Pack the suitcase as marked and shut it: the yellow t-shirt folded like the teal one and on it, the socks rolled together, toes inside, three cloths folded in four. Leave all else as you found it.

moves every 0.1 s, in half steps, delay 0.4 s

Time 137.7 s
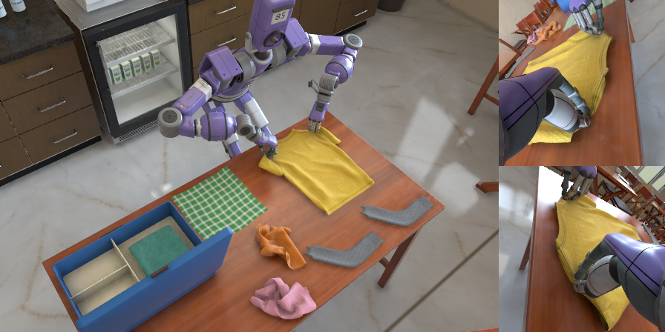C549 R531867582503600499599497513000t515540624i521557625m504551625r487550622e433812569 L584867621499600497538503592000t516461625i521446626m504448626r487450622e630817710

Rt501512495i500493498m501496499 Lt502470487i497518492m501510495
Rt503525489i499485495m501490497r500499500 Lt504459481i497521490m502513494
Rt504533483i498481492m501488495 Lt504462482
Ri498482492
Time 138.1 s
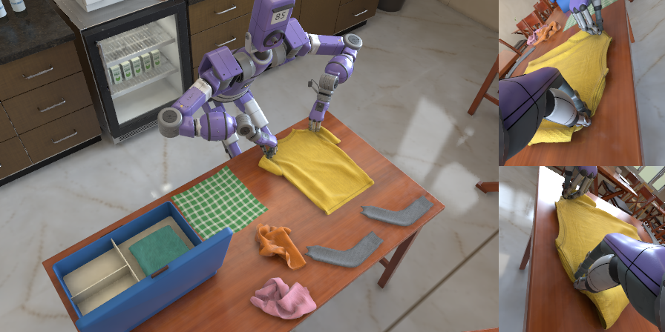C549 R531867582503600499599498513000t515543625i521557625m504552625r487548622e433812569 L584866621499600497539503592000t515461626i522451625m504450626r487453622e630817710

Ri499481492
hold
hold
Rt504524486i495485492
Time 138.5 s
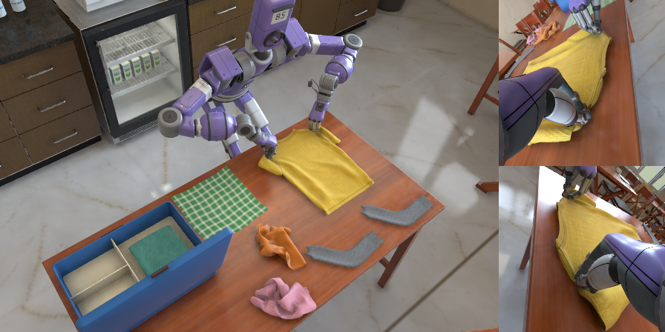C549 R531867582502600499599498513000t513549623i517556625m504548625r487547622e433812569 L584867622499600497539503592000t513456625i521454624m502451626r487453622e630817710

Rt503513492i495492496
hold
Rt502509494
Ri497491495
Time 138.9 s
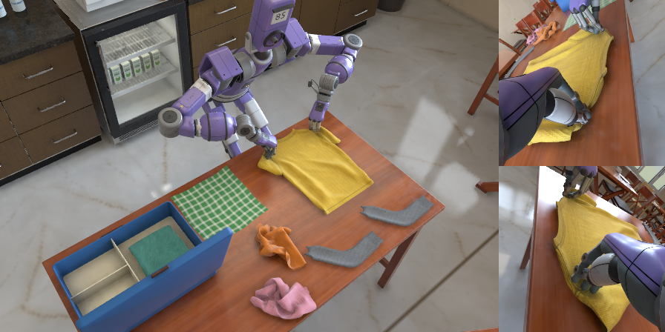C549 R531867582502600499599498513000t516564617i525546622m504544623r487547622e433813569 L584867621499600498539503592000t513457625i521454624m502451626r487453622e630817710

Ri498491495
hold
Ri499491496
Rt504508495i497493497
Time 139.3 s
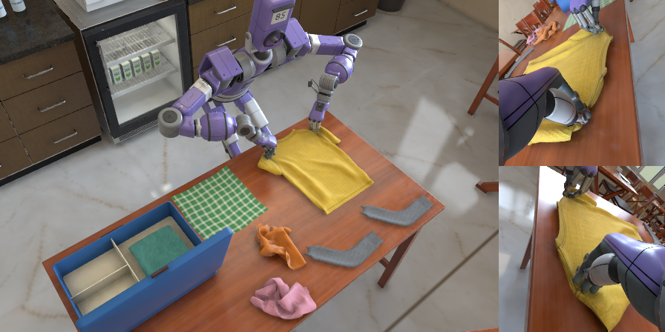C549 R531867582502600500599498513000t514566616i522547622m504543622r487547622e433813569 L584867621499600497539503592000t513457625i521454624m502451626r487453622e630817710

hold
Ri499491495
hold
R501500498 L503504499
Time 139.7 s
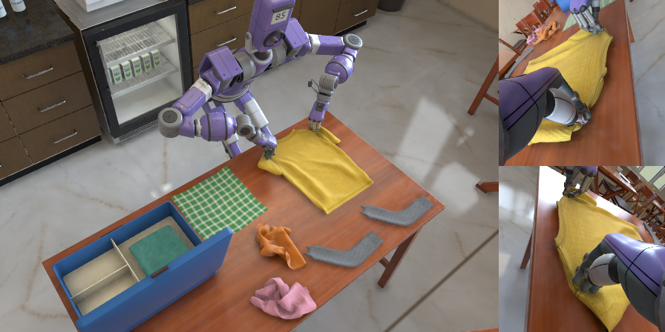C549 R531867582502600499599498513000t513566615i521546622m505540620r487547622e433813569 L584867621499600498539503592000t513456625i521454624m502451626r487453622e630817710

R501490496501502498500i500491496 L503496497500498500500
R505480493501506498500 L504484495500494500500
R510470491501510498500 L505472493497492501500
R513464490501510496500i498492497 L506464490497490501500e504480495
R512464487500512496500i497493497 L509462489496488500500e503482497
R513464484499514493500 L510464485493486501500
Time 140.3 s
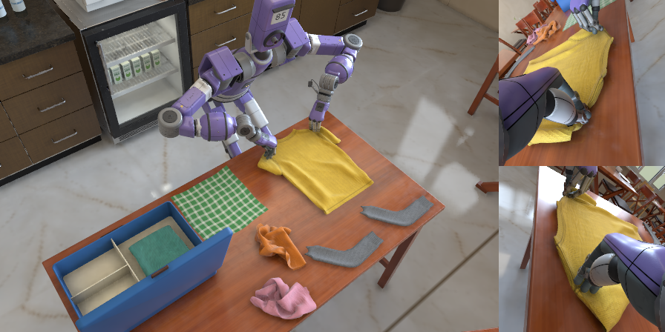C549 R531866581502600500599498511000t513567615i521546622m505540620r487547622e433812569 L585866621499600498537502593000t513456625i521454624m501450626r487453622e631817710

R516464483499514491500t501490504i497501500m500505502r500504500 L511466483492484503500
R516466481499514491500t501487507i499502500m499507503 L514466482493486501500
R515468478499516491500t500484508i501504500m499508503 L515466478493486501500
R515470480500514494500t499480510i501506500m498510504 L515470478493486501500
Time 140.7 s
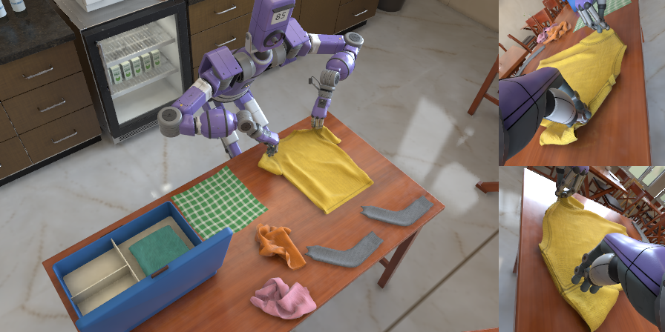C549 R534859579505600500600495504000t515567615i523546622m505541621r487547622e433811569 L586859619499600495531505595000t512455625i521454624m501450626r487453622e631814709

R513476484500512494500i502506500m498509504 L514476482493488501500
R512482487500508496500 L512482486494492500500
R505492493t498478508i502506501m498508504 L507492492497496501500
hold
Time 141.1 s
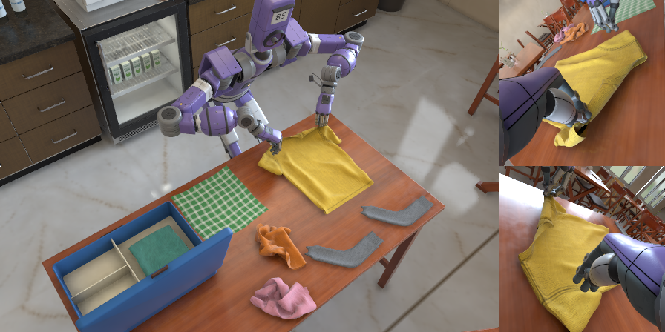C549 R537851574511599498599488492000t514566616i522548622m505541620r487550622e434810568 L589851614498599489519511598000t512455625i521453624m501450626r487453622e632812708

Ri502505501m498506502
Rt497484506
Rt497485505i502503501
R499502502499494502500t497482506i502504500m498508502r500504500 L495506507503504499500
